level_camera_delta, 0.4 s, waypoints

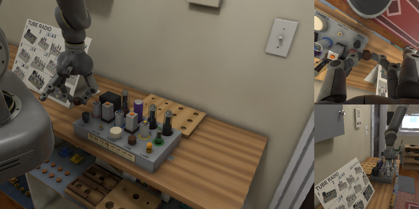R -244 473 783, -5 100 1, -100 -5 8, 21, tips 0 -23 175, 30 107 170, 0 21 177, -30 105 172. Base. Camera 610, 4 52 85, 100 -7 0

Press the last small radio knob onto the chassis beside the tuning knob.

R572507452499501500485t500522491i500495502m500466484r500491504 B500500500
